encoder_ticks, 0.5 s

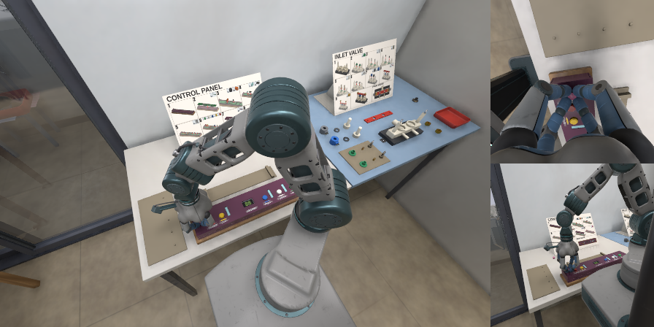R joints 52 -112 22 119 0 39 112, 334 165 73, 0 0 -100, 61 -79 0, 11, tips 0 -15 157, 15 0 157, 0 15 157, -15 0 157. Torso joints 595. Base. Head -23 52. Camera 9 134 760, 56 -24 -79, -39 -92 0
2636,779,2303,3399,2048,2490,3324,11,0,-15,157,15,0,157,0,15,157,-15,0,157,595,0,0,2048,1789,2645

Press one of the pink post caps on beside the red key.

2635,780,2314,3400,2048,2477,3323,0,0,-8,154,4,0,151,0,4,151,-3,0,151,595,0,0,2048,1791,2645
